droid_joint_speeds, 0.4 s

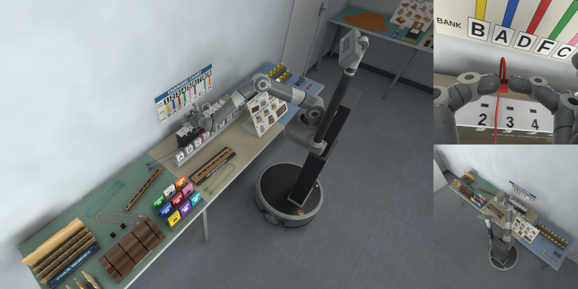R joints -28 61 29 77 88 -76 41, 772 427 214, 91 -16 -39, -7 -97 23, 8, tips 0 -19 158, 30 94 176, 0 12 160, -30 94 176. Torso joints 798. Base. Camera -186 1324 1442, 40 -51 -76, -79 -61 0

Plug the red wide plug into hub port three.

[0.11, -0.02, -0.08, 0.27, -0.26, 0.13, 0.41, 1.00, 0.000, 0.000, 0.000, 0.000, 0.000, 0.000, 0.000, 0.000, 0.000, 0.000, 0.000, 0.000, 0.000, 0.000, 0.000, 0.000]
